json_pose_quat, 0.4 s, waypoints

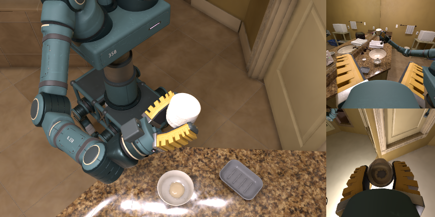R 653 -299 428, 39 75 53, -89 46 0, 49. L 540 197 470, 18 -98 -7, -98 -18 -11, 87. Camera 835 -550 890, -39 42 -82, 72 70 2
{"right": {"position": [0.653, -0.299, 0.428], "rotation": [0.750, -0.252, 0.412, 0.452], "gripper": 0.049}, "left": {"position": [0.540, 0.197, 0.470], "rotation": [0.407, 0.537, -0.496, 0.548], "gripper": 0.087}}

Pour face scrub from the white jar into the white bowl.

{"right": {"position": [0.653, -0.301, 0.249], "rotation": [0.752, -0.248, 0.408, 0.455], "gripper": 0.040}, "left": {"position": [0.541, 0.195, 0.470], "rotation": [0.406, 0.537, -0.496, 0.548]}}
